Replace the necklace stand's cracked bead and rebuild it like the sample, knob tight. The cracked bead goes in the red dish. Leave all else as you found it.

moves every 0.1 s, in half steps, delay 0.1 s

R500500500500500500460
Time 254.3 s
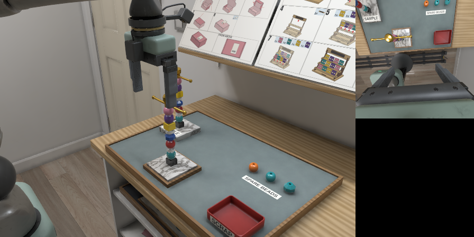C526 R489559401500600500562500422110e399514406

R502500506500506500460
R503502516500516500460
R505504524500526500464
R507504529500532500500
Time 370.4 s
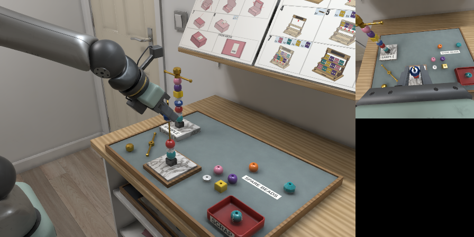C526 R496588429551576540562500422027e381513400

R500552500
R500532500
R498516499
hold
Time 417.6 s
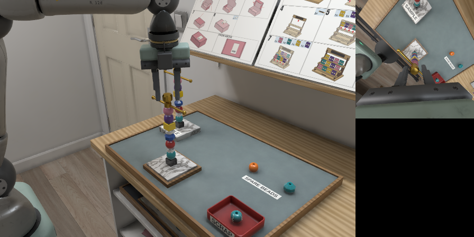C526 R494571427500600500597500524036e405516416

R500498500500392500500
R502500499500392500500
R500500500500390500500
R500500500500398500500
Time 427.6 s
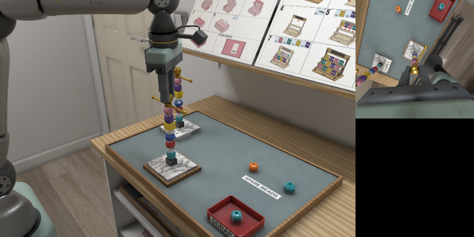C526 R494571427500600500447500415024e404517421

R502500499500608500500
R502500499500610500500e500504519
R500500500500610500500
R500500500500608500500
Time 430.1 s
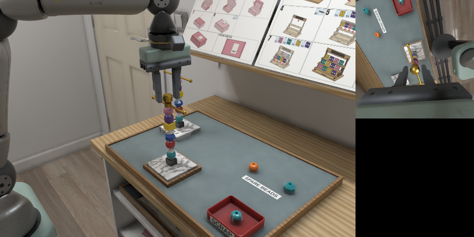C526 R494571427500600500421500439036e404517421

R500500500500392500500
R500500500500390500500
R500500500500390500500
R500500500500392500500
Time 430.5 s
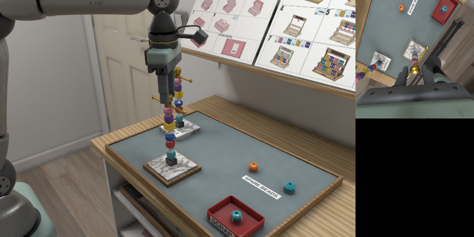C526 R494571427500600500493500400036e404516418

R500500500500390500500
R500500500500390500500
R500500500500390500500
R500500500500392500500
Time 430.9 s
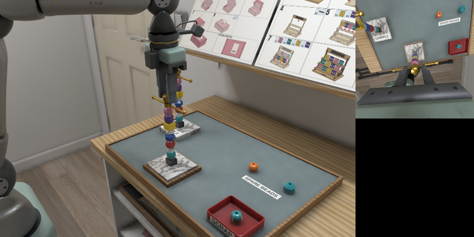C526 R494571427500600500569500428036e404516417

R500500500500392500500e501500502
R500500500500390500500
R500500500500390500500
R501500498500390500500
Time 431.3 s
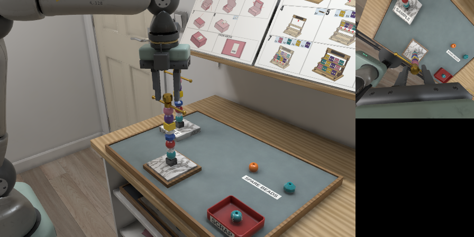C526 R494571428500600500600500503036e405516416

R500500500500390500500
R501500502499392498500
R500498500499392498500
R500498500500390500500
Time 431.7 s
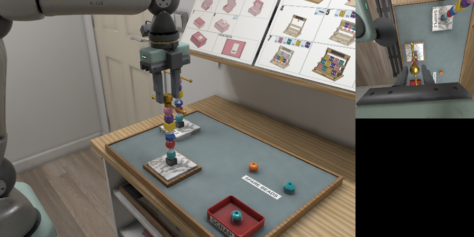C526 R494571428500600500572500569036e405516415

R500500500500398500500
R500502500500438500500
R500500500500478500500
hold
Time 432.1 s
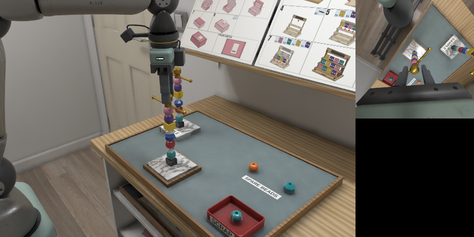C526 R494571427500600500511500599036e405516414

R500500500500500500464
hold
hold
hold
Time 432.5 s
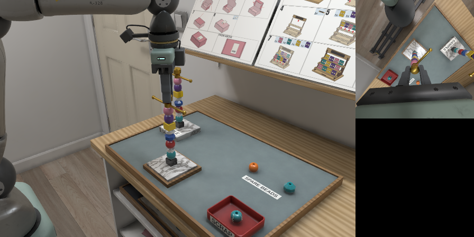C526 R494571427500600500510500599024e405516414

R500500500500508500500
R500500500500548500500
R500500500500588500500
R500500500500606500500
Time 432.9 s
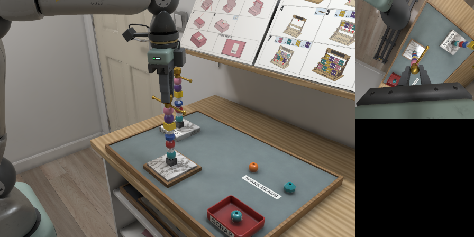C526 R494571427500600500544500590024e405516414

R500500500500608500500
R501500502500610500500
R501500502500610500500
R501500502500610500500e499500511
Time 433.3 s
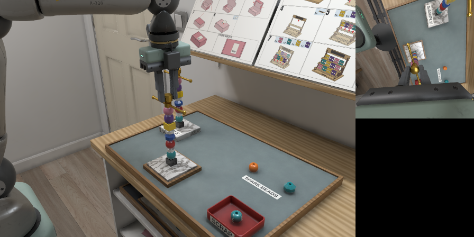C526 R494571427500600499596500527024e405516415

R500500500502608499500
R500500500502608499500
R501500502500610500500
R501500502500610500500
